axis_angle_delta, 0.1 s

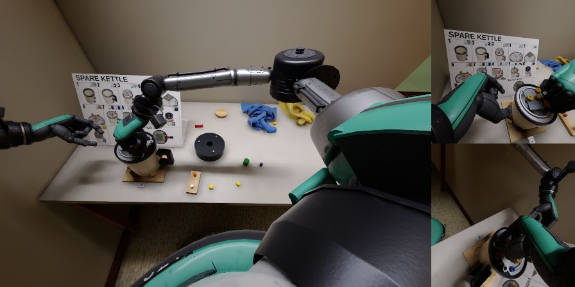R 465 6 165, 0 3 -100, 13 99 3, 0, tips 15 37 124, 16 59 126, 7 45 63, -10 43 56, -22 42 51. L 575 109 182, -34 -62 -70, -87 49 -1, 22, tips 15 -21 124, 15 -72 125, 6 -43 74, -10 -40 66, -21 -39 60. Base. Head -32 48. Camera 91 -42 566, 52 -35 -78, -53 -85 3

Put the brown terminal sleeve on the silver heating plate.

right position: -0.1 0.0 0.1; gripper: 0.0; thumb: 0.0 0.1 0.0; index: 0.0 -0.1 0.0; middle: 0.0 0.0 0.0; ring: 0.0 0.0 0.0; little: 0.1 -0.1 0.1
left position: 0.0 0.0 0.0; gripper: 2.2; thumb: 0.0 0.0 0.0; index: 0.0 0.0 0.0; middle: 0.0 0.0 0.0; ring: 0.0 0.0 0.0; little: 0.0 0.0 0.0
base: 0.0 0.0 0.0
